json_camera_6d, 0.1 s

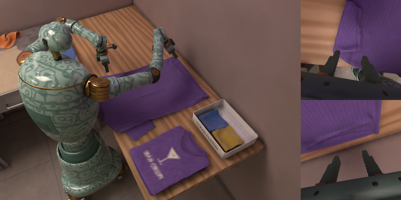R 160 -312 1626, 51 41 76, -33 -72 61, 51. L -287 -209 1564, 3 64 77, 34 72 -61, 50. Base. Camera 1984, -3 -64 -77
{"right": {"position": [0.160, -0.312, 1.626], "rotation": [-0.795, 0.563, 0.225, -0.333, -0.716, 0.614], "gripper": 0.051}, "left": {"position": [-0.287, -0.209, 1.564], "rotation": [0.939, -0.283, 0.197, 0.344, 0.716, -0.608], "gripper": 0.050}, "base": [0.000, 0.000, 0.000]}

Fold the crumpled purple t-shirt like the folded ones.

{"right": {"position": [0.161, -0.312, 1.626], "rotation": [-0.795, 0.563, 0.225, -0.334, -0.716, 0.613], "gripper": 0.051}, "left": {"position": [-0.287, -0.209, 1.564], "rotation": [0.939, -0.283, 0.197, 0.344, 0.716, -0.608], "gripper": 0.050}, "base": [0.000, 0.001, 0.011]}
